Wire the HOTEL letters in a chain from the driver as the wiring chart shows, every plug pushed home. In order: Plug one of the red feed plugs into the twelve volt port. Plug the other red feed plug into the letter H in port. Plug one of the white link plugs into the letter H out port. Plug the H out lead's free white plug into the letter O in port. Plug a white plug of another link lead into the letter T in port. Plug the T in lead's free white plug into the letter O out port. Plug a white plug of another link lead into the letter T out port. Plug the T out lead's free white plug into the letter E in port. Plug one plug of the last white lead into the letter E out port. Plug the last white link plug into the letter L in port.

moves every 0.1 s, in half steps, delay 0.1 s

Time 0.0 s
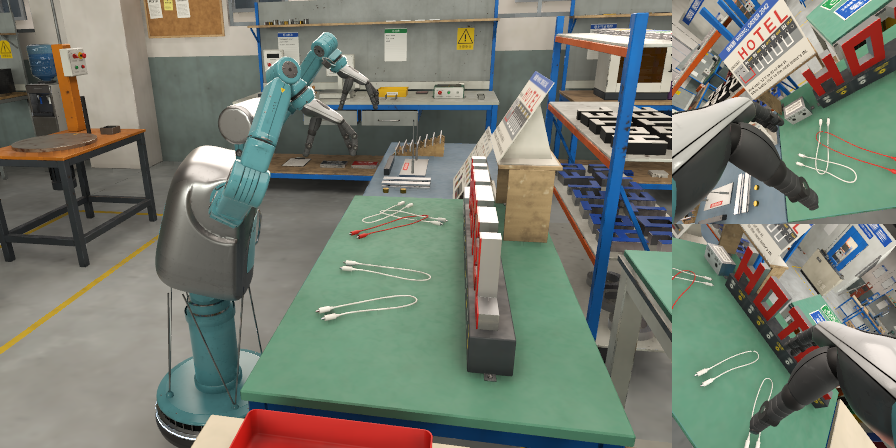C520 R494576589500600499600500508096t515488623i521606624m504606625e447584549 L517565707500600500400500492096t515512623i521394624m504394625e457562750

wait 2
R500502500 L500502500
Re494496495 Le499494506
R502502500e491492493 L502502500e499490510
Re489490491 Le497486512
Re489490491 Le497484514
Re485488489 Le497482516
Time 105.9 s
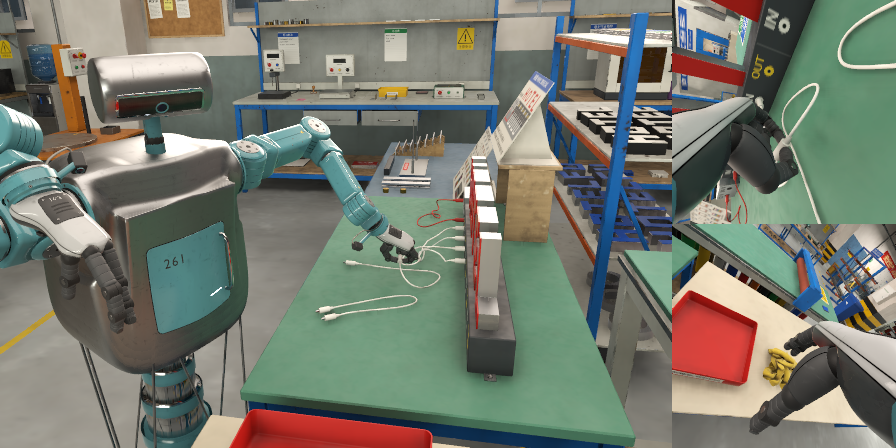C520 R426576393500600500581500442096t515488623i521606624m504606625e343562399 L542658595508589545402499520000t517464605i519441607m506455562e480575631

L535492467496556502500
L531492465496556502500
L531492463498556502500
L530494460498556502500
L528494456498556504500
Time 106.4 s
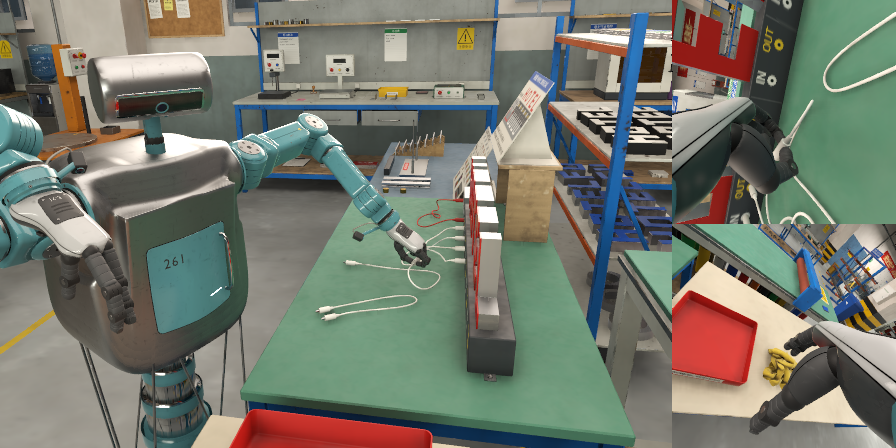C520 R426576393500600500581500442096t515488623i521606624m504606625e343562399 L552656586527590533424499565000t517464605i519441607m506455562e479572631

L522494458498552502500
L518494461498546502500
L513496467498542502500
L509498465500542502500
L505496462500544502500t503483491i504518488
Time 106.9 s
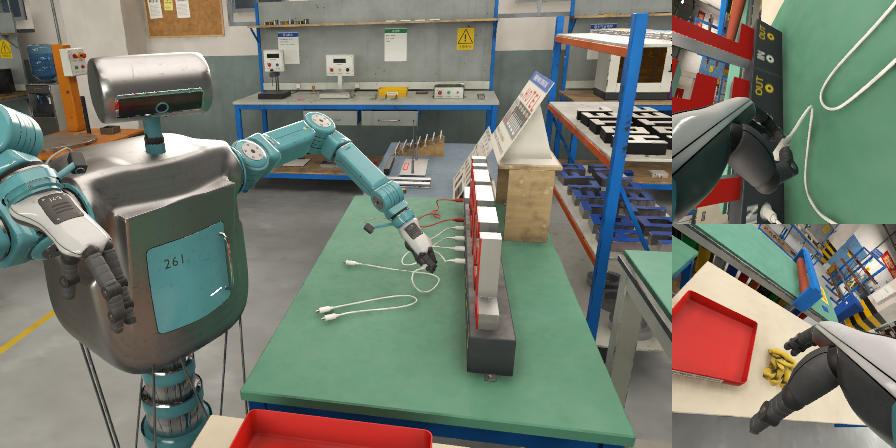C520 R426576393500600500581500442096t515488623i521606624m504606625e343562399 L557654575536592517460499591000t517463605i519441607m506455562e485571628

L500496458500546502500i504517488
L490496455498552502500i504518488
L482498454498554502500t503482490
L477498462500552502500
L473498469500544502500
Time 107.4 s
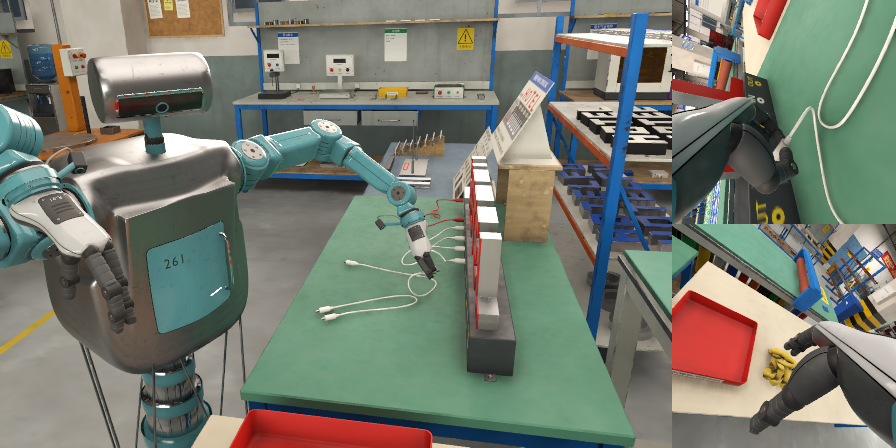C520 R426576393500600500581500442096t515488623i521606624m504606625e343562399 L557653563539592500501499600001t517464605i518441607m506455562e489576624

L466498475500528502500t502483491
L468500481500514500500t502487494i503514491
L481500490t501491496i502511493m500500499
L494500497500502502500t501493498i502509495
hold
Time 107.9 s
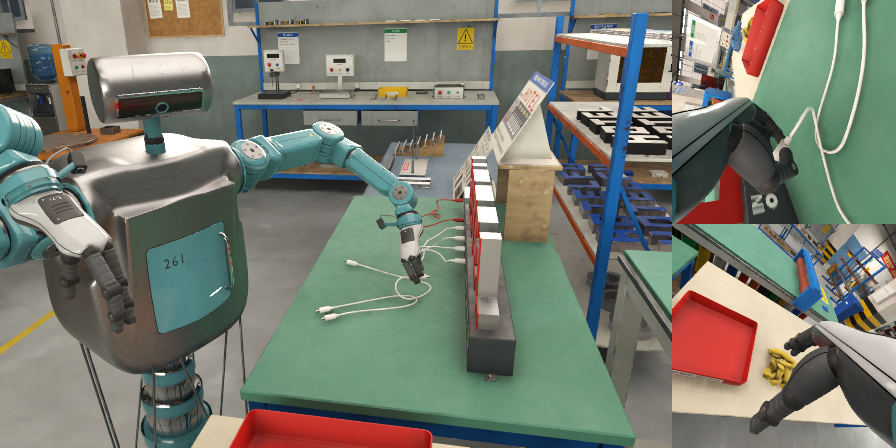C520 R426576393500600500581500442096t515488623i521606624m504606625e343562399 L550653557537592492524499597001t517464605i518441607m506455562e490577624

Lm500500501
hold
hold
B499507500
B498520500
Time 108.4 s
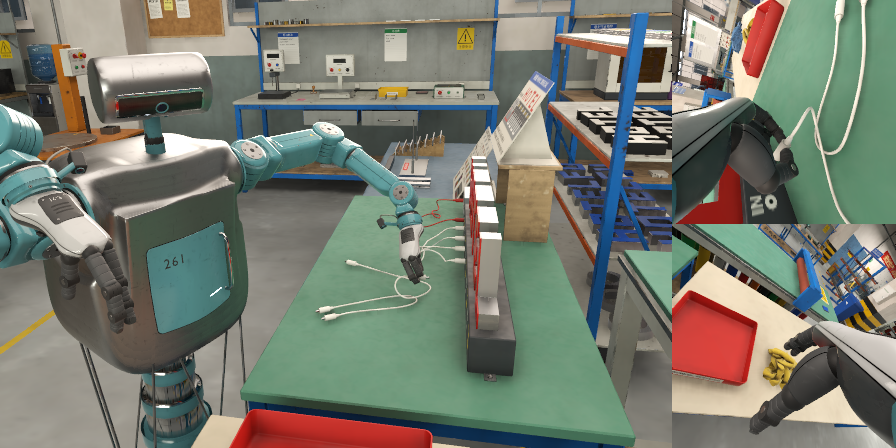C520 R426576393500600500581500442096t515488623i521606624m504606625e343562399 L549653557536593491525499597002t517465606i519441607m506455562e490577624

B496535500
L503504506500500500500 B494545500
B494548499
B495542499
B497528500
